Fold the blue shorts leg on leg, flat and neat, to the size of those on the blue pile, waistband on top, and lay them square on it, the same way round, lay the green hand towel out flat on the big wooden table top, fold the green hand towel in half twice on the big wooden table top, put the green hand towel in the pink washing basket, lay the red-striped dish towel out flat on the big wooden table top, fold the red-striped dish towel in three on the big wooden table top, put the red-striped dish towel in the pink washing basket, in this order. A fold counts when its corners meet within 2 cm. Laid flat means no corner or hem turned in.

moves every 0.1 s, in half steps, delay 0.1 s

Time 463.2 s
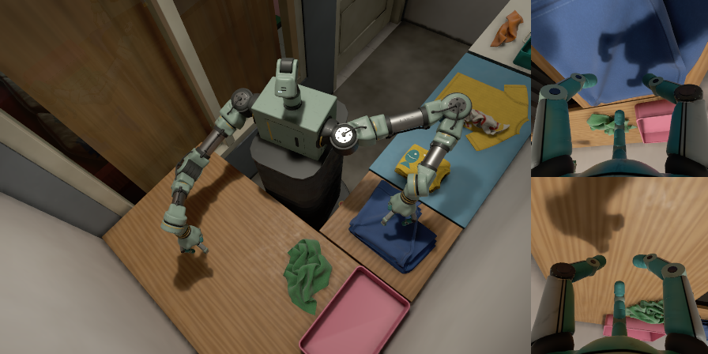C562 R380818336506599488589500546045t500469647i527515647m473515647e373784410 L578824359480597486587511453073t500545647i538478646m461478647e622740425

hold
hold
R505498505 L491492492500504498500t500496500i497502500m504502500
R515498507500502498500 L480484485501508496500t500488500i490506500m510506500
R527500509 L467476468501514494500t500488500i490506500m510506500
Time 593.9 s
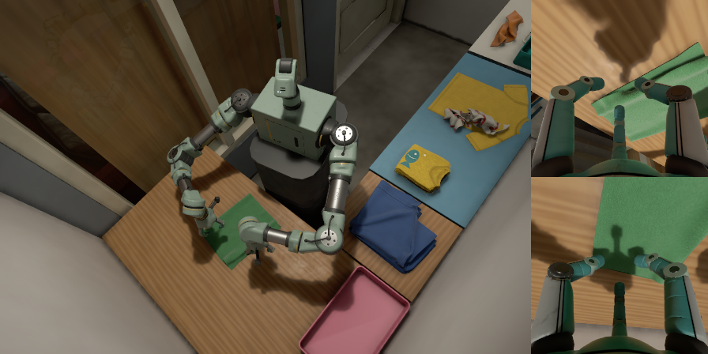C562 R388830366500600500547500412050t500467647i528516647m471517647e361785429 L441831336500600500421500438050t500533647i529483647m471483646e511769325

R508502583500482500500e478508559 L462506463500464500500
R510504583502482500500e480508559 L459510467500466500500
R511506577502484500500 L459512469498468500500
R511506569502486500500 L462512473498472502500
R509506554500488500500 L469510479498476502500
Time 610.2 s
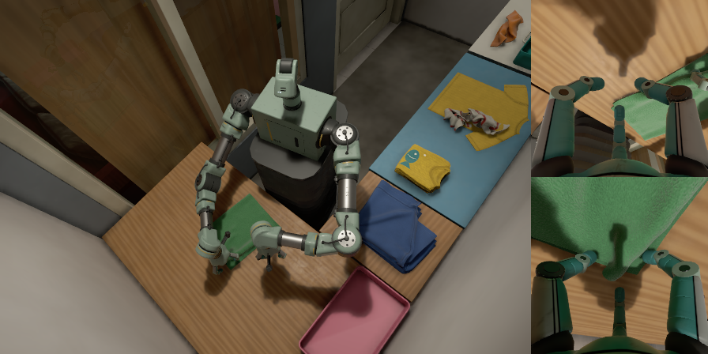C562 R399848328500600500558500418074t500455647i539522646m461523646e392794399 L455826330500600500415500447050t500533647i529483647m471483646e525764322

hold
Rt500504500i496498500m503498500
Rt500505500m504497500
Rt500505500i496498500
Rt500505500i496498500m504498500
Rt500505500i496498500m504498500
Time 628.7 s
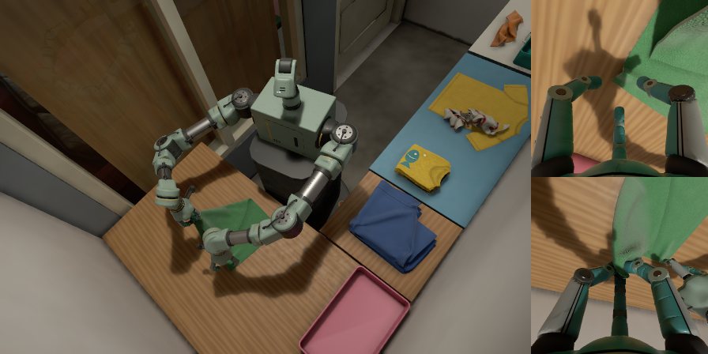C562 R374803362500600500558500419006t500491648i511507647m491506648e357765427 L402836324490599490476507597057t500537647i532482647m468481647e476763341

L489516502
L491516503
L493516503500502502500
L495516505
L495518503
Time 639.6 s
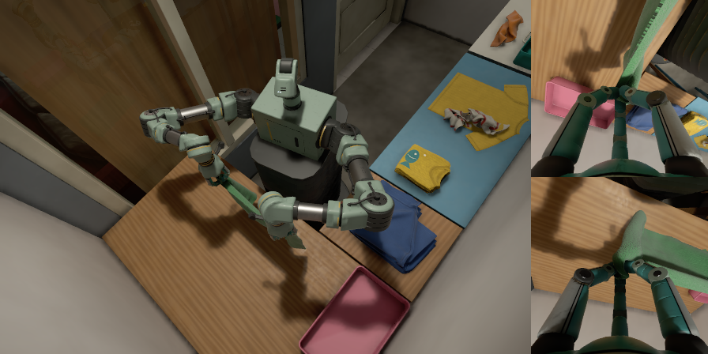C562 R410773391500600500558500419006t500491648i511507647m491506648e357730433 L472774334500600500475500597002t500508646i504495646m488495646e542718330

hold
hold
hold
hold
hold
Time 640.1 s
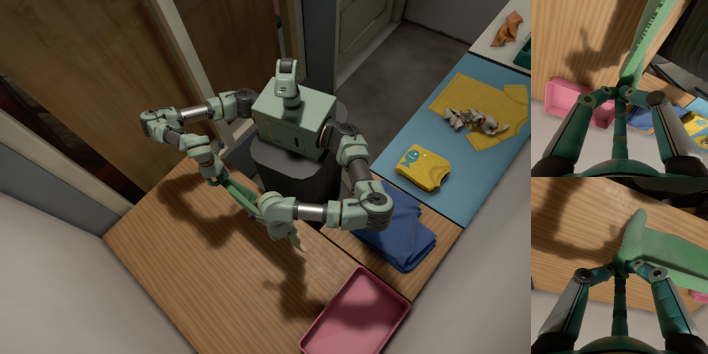C562 R410773391500600500558500419006t500491648i511507647m491506648e357730433 L472774334500600500475500597002t500508646i504495646m488495646e542718330

hold
hold
hold
hold
hold
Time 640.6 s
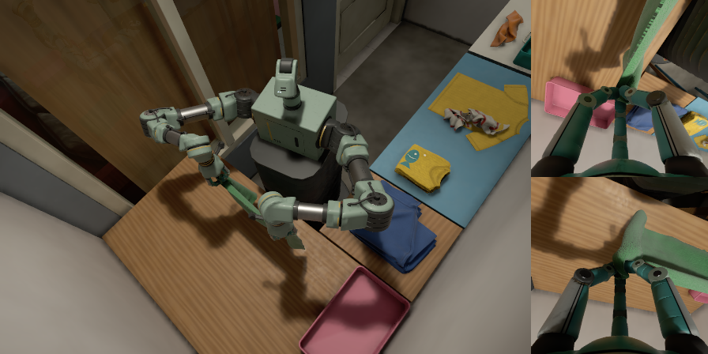C562 R410773391500600500558500419006t500491648i511507647m491506648e357730433 L472774334500600500475500597002t500508646i503495646m487495646e542718330

hold
hold
hold
hold
hold
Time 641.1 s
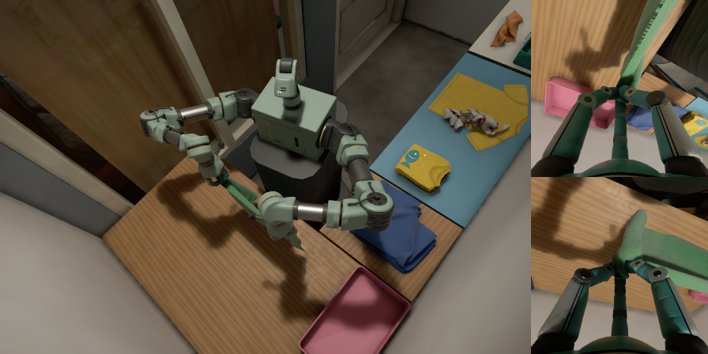C562 R410773391500600500558500419006t500491648i511507647m491506648e357730433 L472774334500600500475500597002t500508646i503495646m487495646e542718330

hold
hold
hold
Li471520471
hold
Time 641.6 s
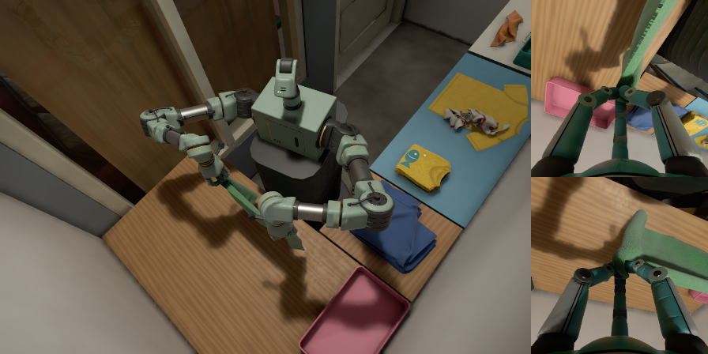C562 R410773391500600500558500419006t500491648i511507647m491506648e357730433 L472774334500600500475500597002t500508646i503495646m487495646e542718330

hold
hold
hold
hold
hold
hold
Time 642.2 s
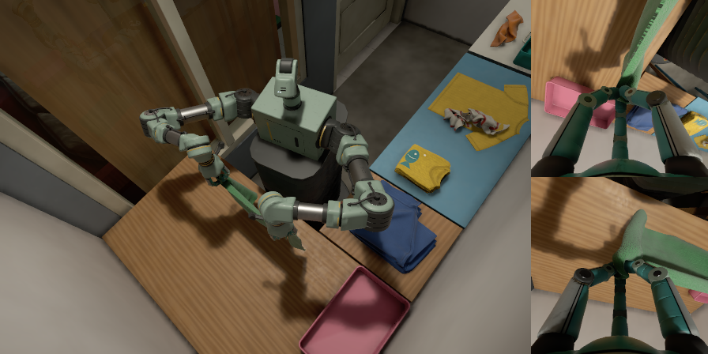C562 R410773391500600500558500419006t500491648i511507647m491506648e357730433 L472774334500600500475500597002t500508646i503495646m487495646e542718330

hold
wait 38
R504498503500498500500 L503498505
R505498505500494500500
R507498507500488500500 L505498507
R507498509500482500500 L507496507
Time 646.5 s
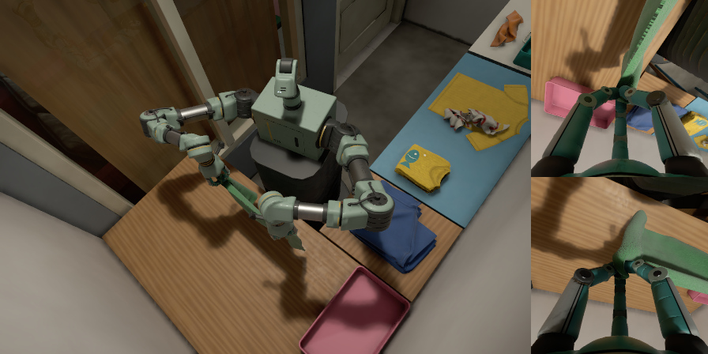C562 R411773391500600500560500420006t500491648i511507647m491506648e357730433 L472774334500600500475500597002t500508646i503495646m487495646e542718330

R509498510500478500500e500500498 L509498510
R509498510500476500500e500498498 L510498512
R511498510500474500500 L510498512
R509498510500474500500 L509498510
R509500510500474500500 L507500507
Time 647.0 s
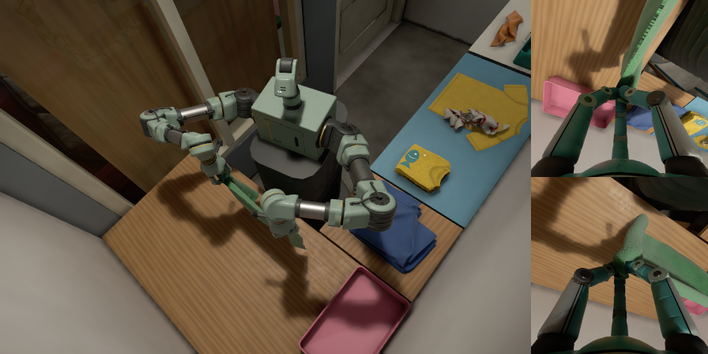C562 R412773392500600500574500432006t500491648i511508647m491506648e357730433 L474774336500600500475500597002t500508646i503495646m487495646e544718330

R507500509500474500500 L507500507
R507500509500472500500e500498502 L507500507
R505500507500472500500 L507498507
R505500507500474502500 L505500507
R505500507500474500500 L505500507
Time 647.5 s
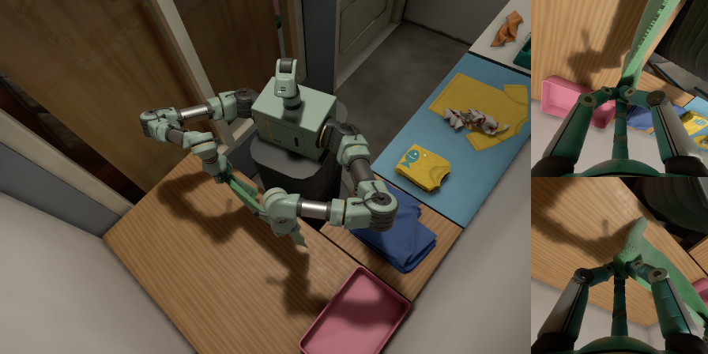C562 R413774394500600500586500449006t500491648i510508647m490506648e358730433 L475774337500600500475500597002t500508646i503496646m487495646e545719330

R505500505500474500500
R503502505500472500500 L503500505
R503502505500472500500e500502500 L503502505
R503502505500474500500 L503502505
R503502505500474500500 L503502505
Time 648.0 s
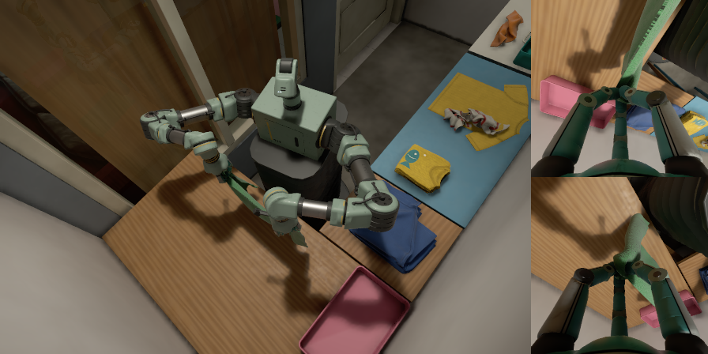C562 R414775394500600500594500467006t500491648i510509647m490505648e358731432 L475775337500600500475500597002t500508646i503496646m487495646e545719330

R501502504500474500500 L503500505
R502504502500472500500 L502502502
R502504502500474500500e499510496 L502504502
R502504502500474500500e498504500 L502504502
R502504502500474500500 L502504502
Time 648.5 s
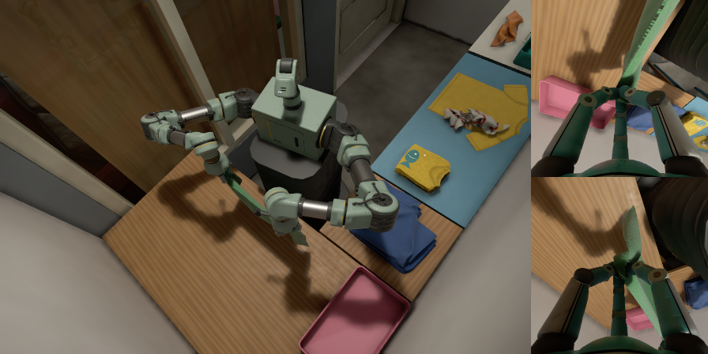C562 R414776395500600500599500486006t500491648i509509647m489505648e357732432 L476776338500600500475500597002t500508646i503496646m487496646e545720330

R501504504500474500500 L502504502
R502506502500474500500 L502504502
R498510500500476500500 L498508500
R493514493500480502500 L493512495
R484524485500482500500e494528499 L485524483
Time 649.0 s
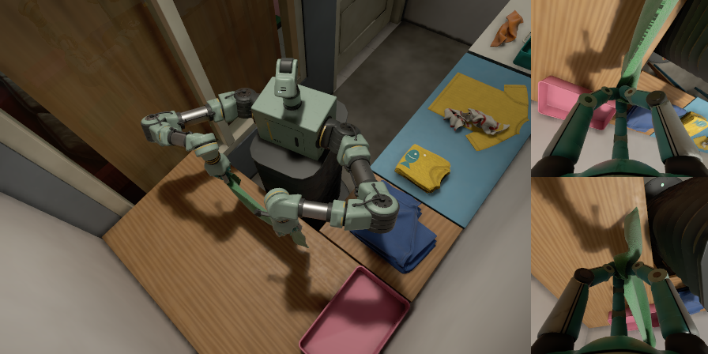C562 R414778394500600500600500504006t500491648i508509647m489505648e357735431 L475778337500600500475500597002t500508646i502496646m487496646e545721329

R476532476500484500500e491530503 L476532474
R467544466500486500500 L467544466
R464546463500488500500 L464546463
R472534473 L474534473
R486516487 L488516488
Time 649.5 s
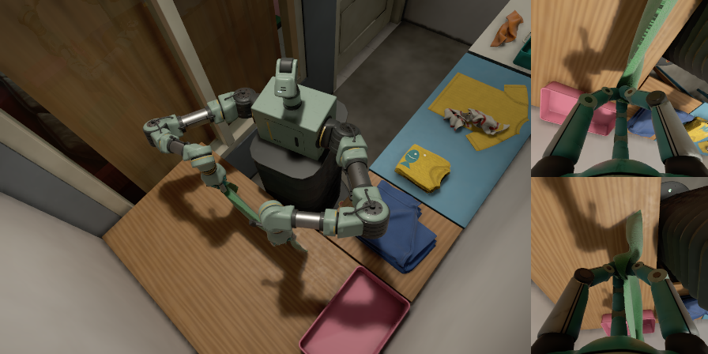C562 R407787387500600501599500514006t500491648i508509646m488504648e355744431 L469787330501600500475500597001t500507645i502496645m486496646e539726327

R498500500498498502500
R503496505
hold
hold
R486516486500494500500 L486516486
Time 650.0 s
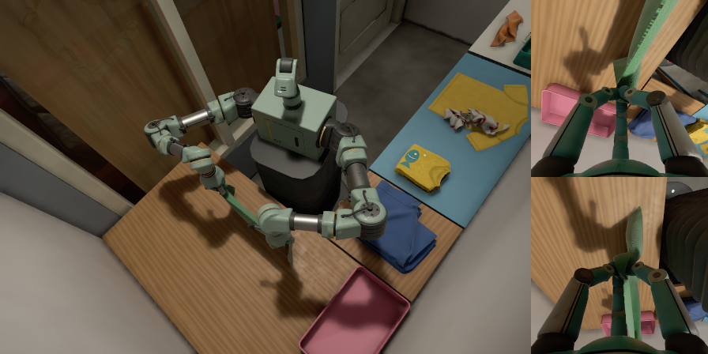C562 R407788387500600500599500515006t500491648i508509646m488504648e355744431 L469788330500600500475500597001t500507645i502496645m486496646e539726327

R474536471500490500500 L474534471500500502500
R468548464500490500500 L468548464
R467550466 L468548464
R470548471 L471548469
R474548473500502500500 L472546471
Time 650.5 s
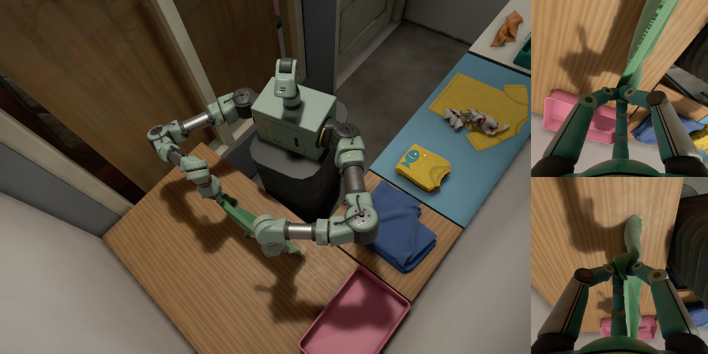C562 R401797380500600500598500520006t500491648i508510646m488504648e355754430 L462797323500600500475500597001t500507645i502496645m486496646e533732325

R474548473500504500500 L474548473
R474548473500506500500e508556491 L474548473
R474550471 L476550474
R474550471498504502500 L476550474
R476550474498504502500 L474550473
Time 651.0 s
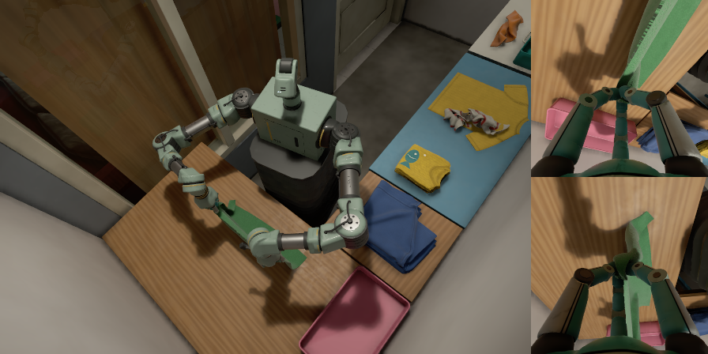C562 R395808373500600500599500517006t500491648i508510646m488504648e356765430 L456808317500600500475500597001t500507645i502496645m486496646e526739323

R476548474 L474550473
R476550474500504500500 L474550473
R474550473500506500500 L476550474
R474550473500510502500 L476550474
R474550471500512502500 L474550471
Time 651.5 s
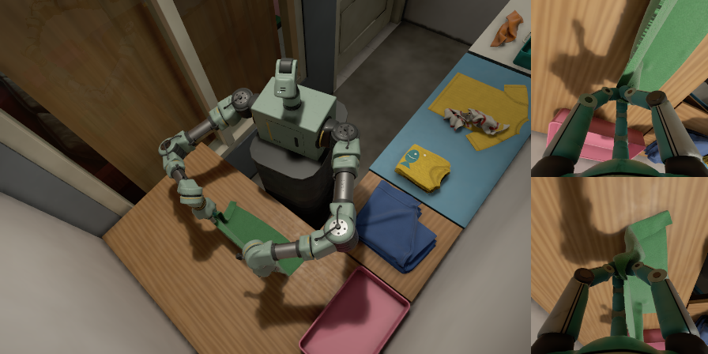C562 R389820367500600500599500513006t500491648i508509646m488504648e358775429 L450820310500600500475500597001t500507645i502496645m486496646e519747323

R474550471500514502500 L474550471
R474552471498516500500e522552490 L472550471
R472550471498518500500 L474552471
R474552471498518500500 L472552473
R474550471500518502500 L474550473
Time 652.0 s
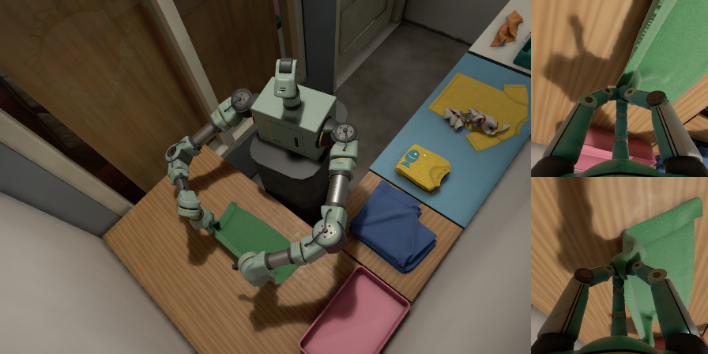C562 R383832360500600500600500501006t500491648i508509647m489505648e362784427 L444832303500600500475500597001t500507645i502496645m486496646e510755325

R474548473500520502500 L474548473
R476546474500520502500 L476546474
R476544476498520500500 L478544476
R480542476498520500500 L479542478
R479538478498522500500 L481540479
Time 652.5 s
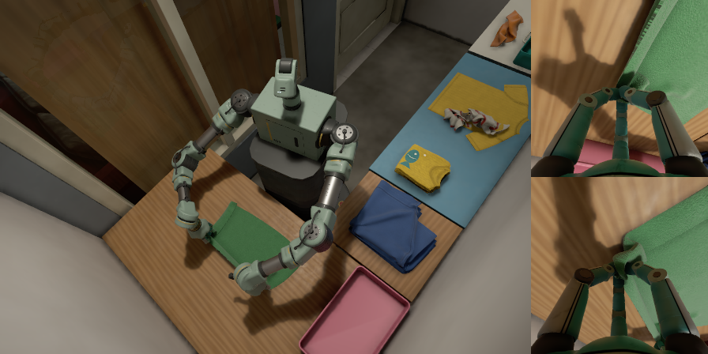C562 R377843354500600500599500486006t500491648i509509647m489505648e366791424 L438842297500600500475500597001t500507645i502496645m486496646e499764328

R485534481500524502500 L483534483
R486528486500522502500 L486528486
R492520488500518502500 L489520490
R493512493500512502500 L495514493
hold
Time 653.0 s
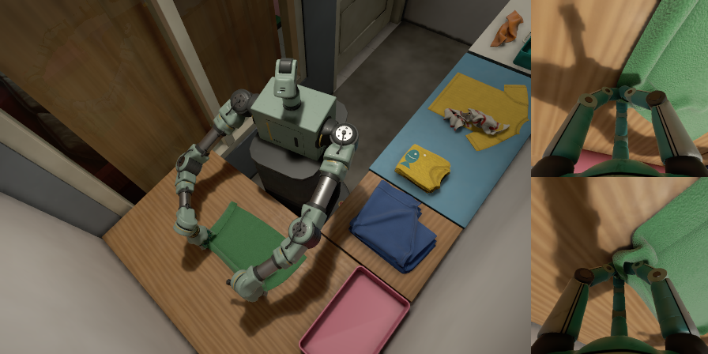C562 R374849351500600500596500471006t500491648i509508647m489505648e369793421 L435849294500600500475500597001t500507645i502496645m486497646e491770333

R498502500500504500500
L504498503498500500500
hold
R502500502
hold
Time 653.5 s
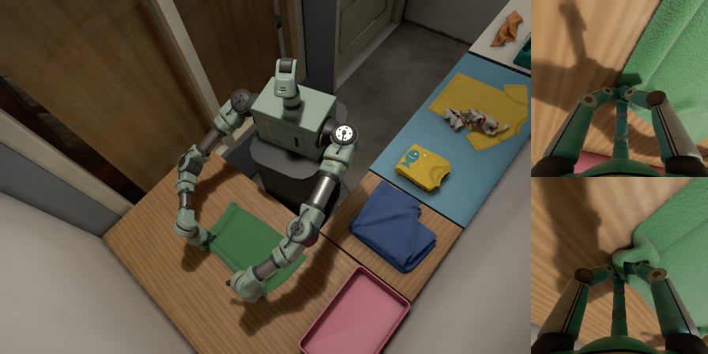C562 R374849350500600500595500470006t500491648i509508647m489505648e370793421 L434850293500600499476501597001t500507645i502496645m486497646e490770334

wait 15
Rt500525483i473481476m531483474
R500498502t500505493i490492490m512494489
R499498504t500482499i513505499m488508498
R499496504t500479499i521510500m480513499
R499494504t500472500i524512502m477515501
R501492504t500484500i517509501m484510501
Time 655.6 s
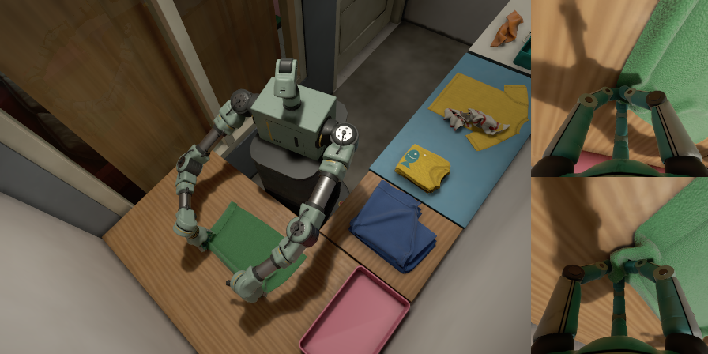C562 R373850350500600500595500470035t500474646i522513645m478513646e369793421 L434850293500600499476501597001t500507645i502496645m486497646e490770333

R501492504t500493501i506503501m494504501
Rt500500501m500500501
R502494502
R500494502t500501500i499499500m501499500
R499494504
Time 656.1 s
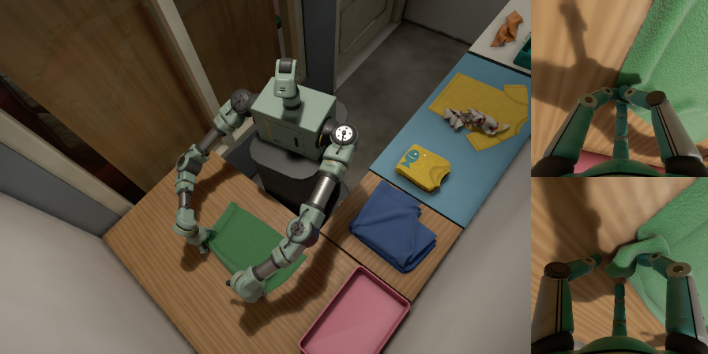C562 R373849351500600500595500470057t500463647i532519647m469518647e369793422 L434850293500600499476501597001t500507645i502496645m486497646e490770333

hold
hold
R502496502
hold
R499496504
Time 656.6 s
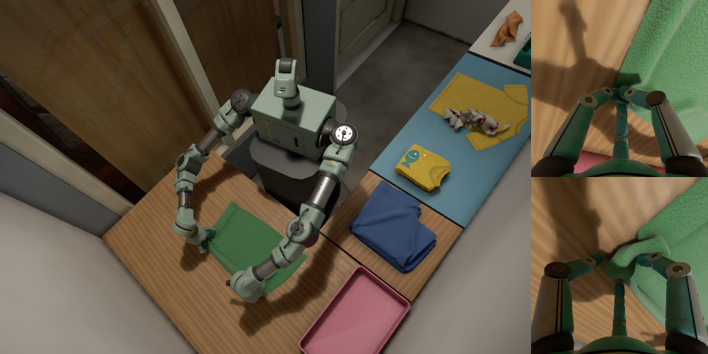C562 R373849351500600500595500470056t500464647i531518647m469518647e369793422 L434850293500600499476501597001t500507645i502496645m486497646e490770333

hold
hold
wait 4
R499500504
R497502508
R490504512
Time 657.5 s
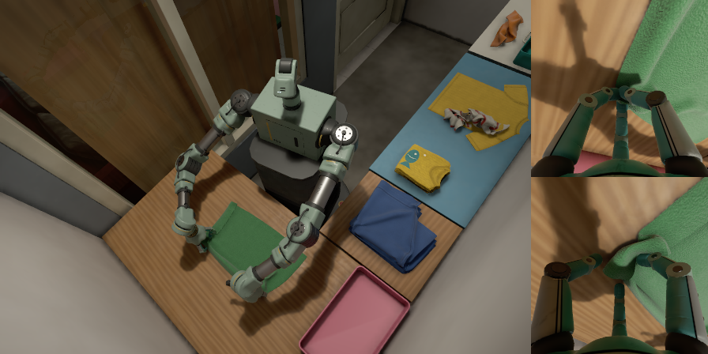C562 R372849351500600500595500470056t500464647i531518647m469518647e368793422 L434850293500600499476501597001t500507645i502496645m486497646e490770333

R485504518
R480502523
R478500525
R475498526
R473496526
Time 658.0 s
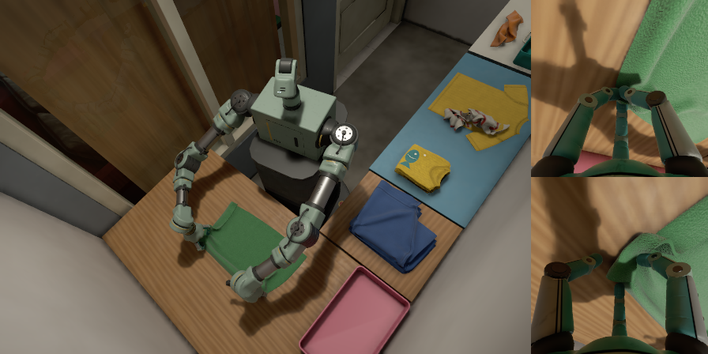C562 R368850355500600500595500470056t500464647i531518647m469518647e366793427 L434850293500600499476501597001t500507645i502496645m486497646e490770333

R471496526
R473496526e493506519
R473496526
R473496526
R473496528
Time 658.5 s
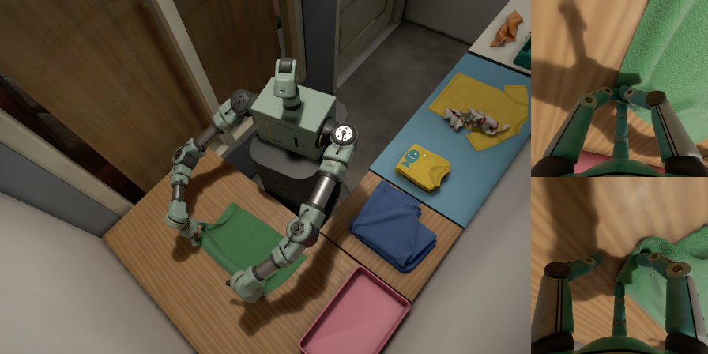C562 R361850361500600500595500470056t500464647i531518647m469518647e363794432 L434850293500600499476501597001t500507645i502496645m486497646e490770333

R471494530
R473492530
R473488528
R480488523500502500500
R485486518500506500500
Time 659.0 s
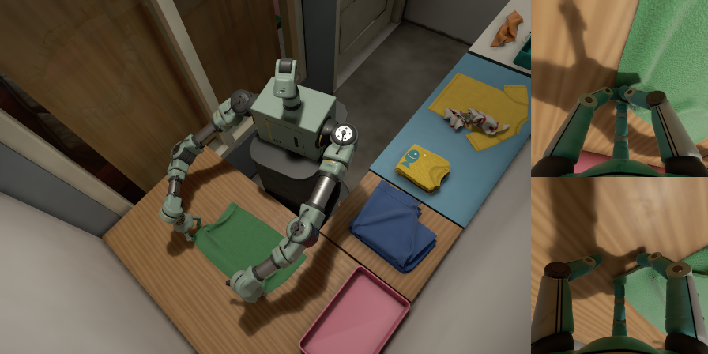C562 R355849367500600500595500470056t500464647i531518647m469518647e360793438 L434849293500600499476501597001t500507645i502496645m486497646e490770333

R492486513500510500500
R494484509500514500500
R494484509500514500500
R494482509500516500500
R496482510500514500500
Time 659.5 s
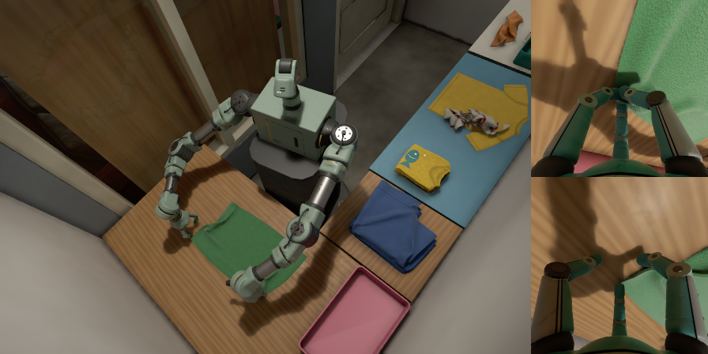C562 R352846369500600500592500462056t500464647i531518647m469518647e358791440 L434850293500600499476501597001t500507645i502496645m486497646e490770333

R499480508500516500500
R501478506500514500500
R501478506500516500500
R501478504500514500500
R501480504500512500500
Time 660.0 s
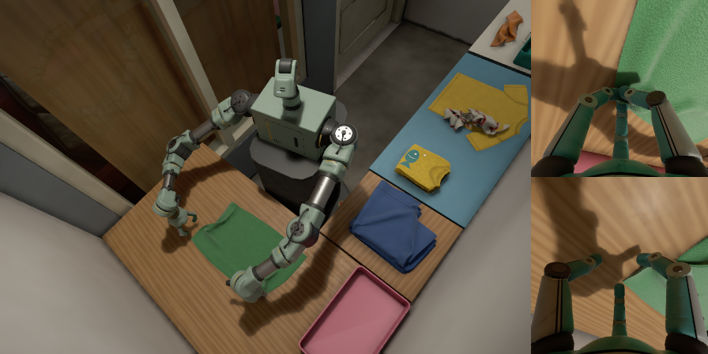C562 R352843371500600500587500451056t500464647i531518647m469518647e357788441 L434850293500600499476501597001t500507645i502496645m486497646e490770333

R502482502500510500500
R504486503
R504490503500504502500
hold
hold
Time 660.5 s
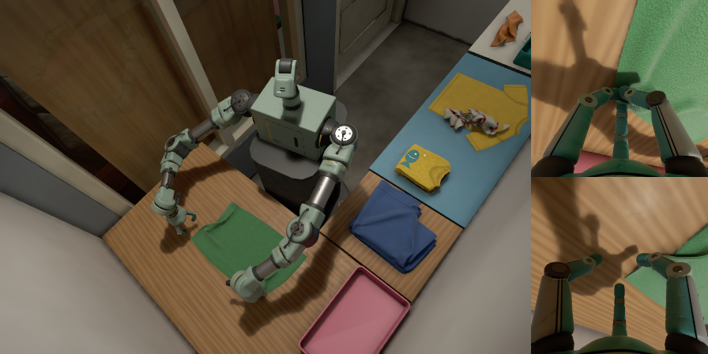C562 R351840371500600500584500446056t500464647i531518647m469518647e356787442 L434850293500600499476501597001t500507645i502496645m486497646e490770333

R502496500500500500500
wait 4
R504496501
hold
hold
R505496497498504500500t500499500m499500500
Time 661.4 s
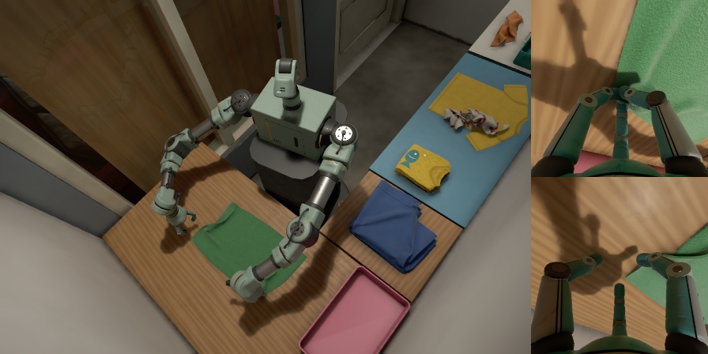C562 R351840371500600500584500446056t500464647i531518647m469518647e356786442 L434850293500600499476501597001t500507645i502496645m486497646e490770333

R508498491498510502500
R511498484498520502500
R514500478496528501500
R515500472493534503500
R515502470493538503500
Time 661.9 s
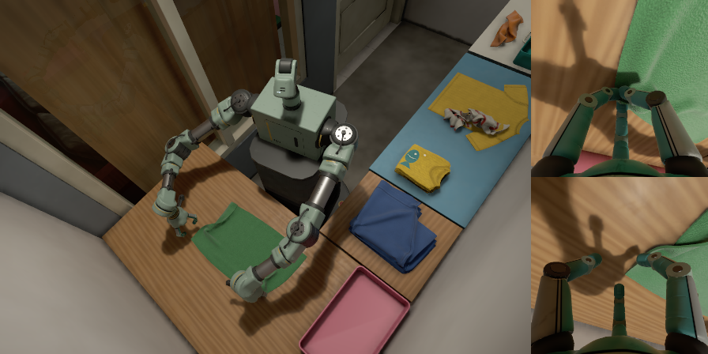C562 R353841367499600497575499434057t500463647i531518647m468518647e357787439 L434850293500600499476501597001t500507645i502496645m486497646e490770333

R516502468493540503500
R516502466493542503500
R516504466493542503500
R516502466493542505500
R518502466493542503500
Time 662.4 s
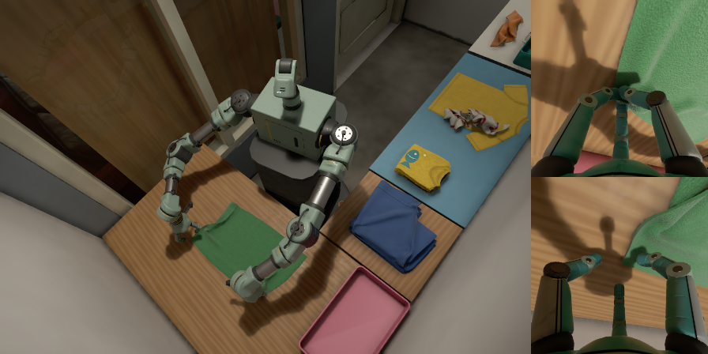C562 R356842359495600494551497414057t500463647i531518647m468518647e359787434 L434850293500600499476501597001t500507645i502496645m486497646e490770333

R518502466493540505500
R516502468493538503500e522512467
R513502472493534503500
R512500480496526501500
R511498486498518502500
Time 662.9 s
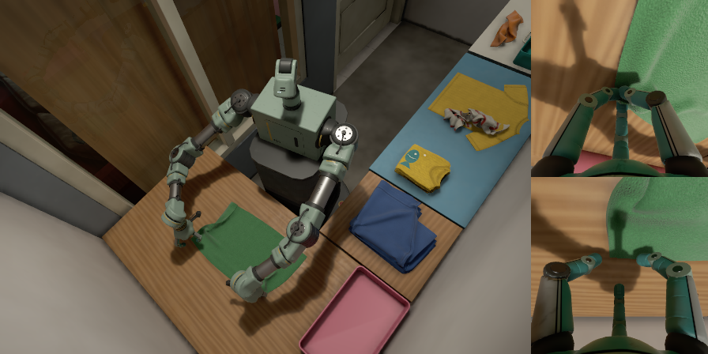C562 R358843353491599491526494404057t500463647i531518647m468518647e363789429 L434850293500600499476501597001t500507645i502496645m486497646e490770333

R505496493498510502500
R505496497
hold
hold
hold
hold
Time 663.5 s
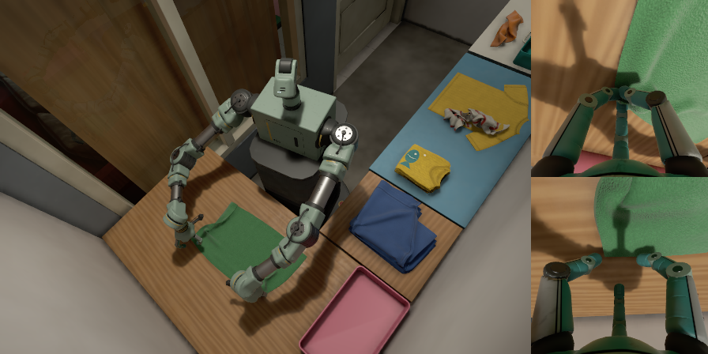C562 R359843351490599490522493403057t500463647i531518647m468518647e363789428 L434850293500600499476501597001t500507645i502496645m485497646e490770333

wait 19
R502506498
R505516497
R507524495
R507524495
R507524495500502502500
R505522495
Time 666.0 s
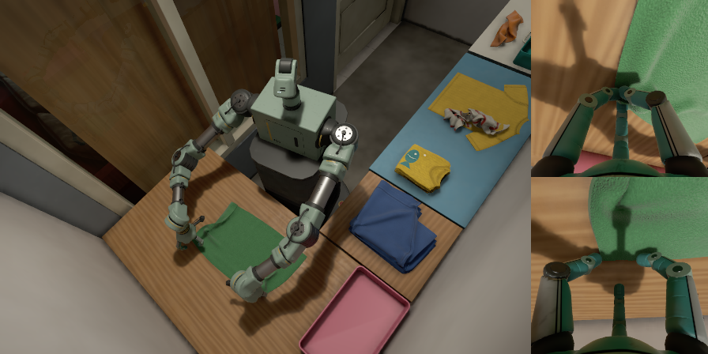C562 R360848350490599491522493403057t500463647i531518647m468518647e365792427 L434850293500600499476501597001t500507645i502496645m485497646e490770333

R505514495
R502504498500500500500
R502498500
hold
hold
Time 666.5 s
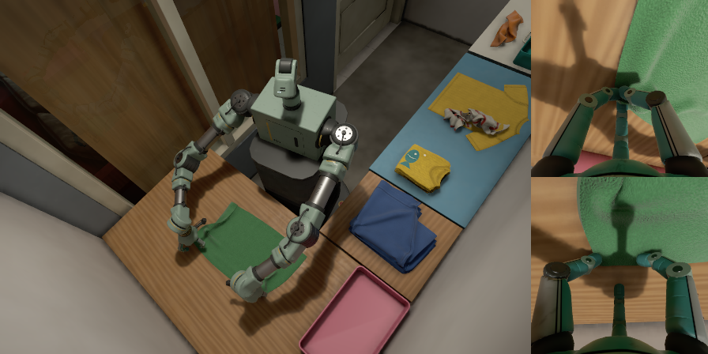C562 R360850349490599491521493403057t500463647i531518647m468518647e366793426 L434850293500600499476501597001t500507645i502496645m485497646e490770333

R502498502
R502502502
R502504500
R502506500
R502506500i501500500
R502506502t500501500i501501500
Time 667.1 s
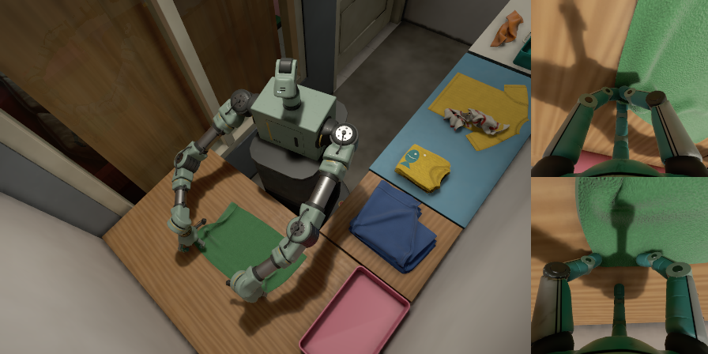C562 R360851349490599491521493402057t500463647i531518646m468518647e366793426 L434849293500600499476501597001t500507645i502496645m485497646e490770333

hold
hold
R504506501t500505500i496498501m505498500
R506504499
R508504499t500505500
R510504500t500505500i496498500m504497500
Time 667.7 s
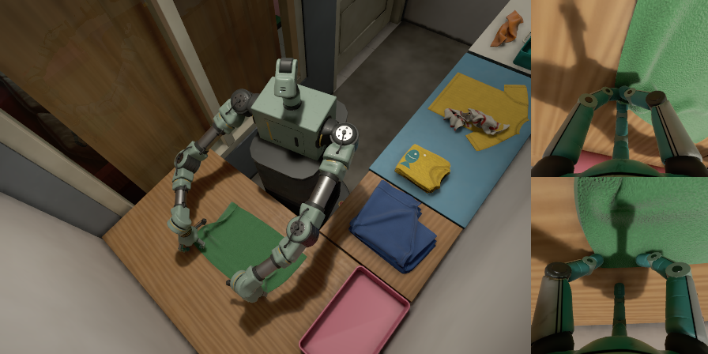C562 R360851349490599491521493402050t500467647i529517647m472516647e367793425 L435849293500600499476501597001t500507645i502496645m485497646e490770334

R510504500t500505500i495498500m504497500
R510504500t500505500i495498500m504497500
R510504500t500505500i496498500m505498500
R510506500t500504500i496498500m505498500
R512506500t500504500i496498500m505498500
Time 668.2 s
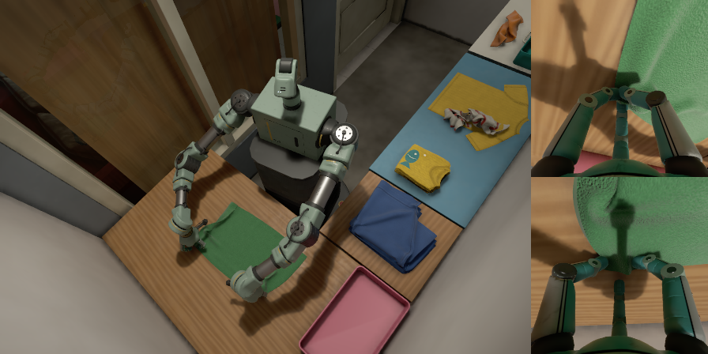C562 R361852348490599491521493402037t500474646i523514646m477513647e367793425 L434850293500600499476501597001t500507645i502496645m485497646e490770333

R512504500t500504500i497498500m504497500
R512504500t500504501i497498501m504497500
R510506500t500504501i497498501m504497500
R510506500t500504501m505497500
R510506500t500505500i497498500m505497500
